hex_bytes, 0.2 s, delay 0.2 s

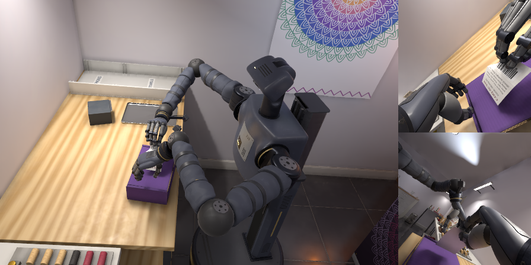R -95 805 911, -9 50 -86, -5 -87 -50, 0, tips 15 40 123, 21 51 125, 4 52 124, -12 48 121, -27 49 110. L -115 844 781, -2 100 0, 99 2 -10, 35, tips 15 -22 124, 21 -72 125, 4 -72 125, -13 -72 121, -27 -75 109. Base. Camera 1834, 6 62 78, 100 -9 0

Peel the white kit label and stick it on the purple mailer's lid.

7FF7538C8800800800FFF8008008008008008008008008008008008008008008008527F7817800800800A20800800800800800800800800800800800800800800800800800800
